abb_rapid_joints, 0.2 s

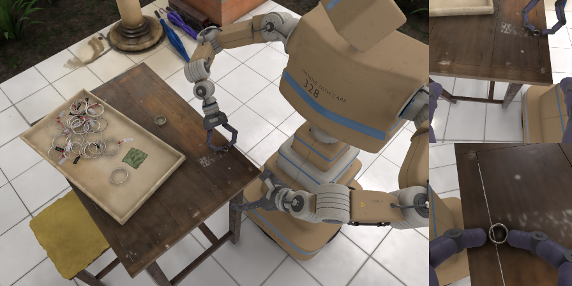R joints 31 58 -32 117 -63 -1 144, 367 -207 3, 22 67 -71, 95 -31 0, 20, tips 0 -22 130, 0 14 131. L joints 88 20 -66 72 -72 18 149, 478 19 152, -2 -73 -68, -100 -5 8, 126, tips 0 75 146, 0 -74 146. Torso joints 379. Camera 841 287 1045, -37 -43 -82, -72 69 -3
T_ROB_R: MoveAbsJ [30.8,58.1,-32.1,116.9,-63.3,-1.4,144.4], vmax, fine, tool0;
T_ROB_R: g_MoveTo 20.0;
T_ROB_R: Set_thumb [0.0,-22.3,130.1];
T_ROB_R: Set_index [0.0,14.3,130.6];
T_ROB_L: MoveAbsJ [87.5,20.2,-66.3,71.8,-72.0,17.9,149.4], vmax, fine, tool0;
T_ROB_L: g_MoveTo 126.1;
T_ROB_L: Set_thumb [0.0,74.6,146.1];
T_ROB_L: Set_index [0.0,-73.7,146.3];
Set_torso [379.4];

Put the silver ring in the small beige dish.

T_ROB_R: g_MoveTo 16.1;
T_ROB_R: Set_thumb [0.0,-22.7,130.1];
T_ROB_R: Set_index [0.0,9.3,130.6];
T_ROB_L: Set_thumb [0.0,74.5,146.3];
T_ROB_L: Set_index [0.0,-73.7,146.2];
